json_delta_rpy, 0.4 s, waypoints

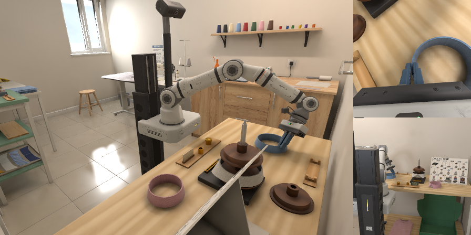R 691 19 38, -26 -53 -80, -79 59 -14, 5. Base. Camera 774 -897 500, -56 74 -36, 80 59 -3

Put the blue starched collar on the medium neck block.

{"arm": {"position": {"x": -9.1, "y": -69.9, "z": 118.5}, "grip": 0.00}, "base": {"forward": 0.2, "left": 0.0, "turn_left": 0.0}}
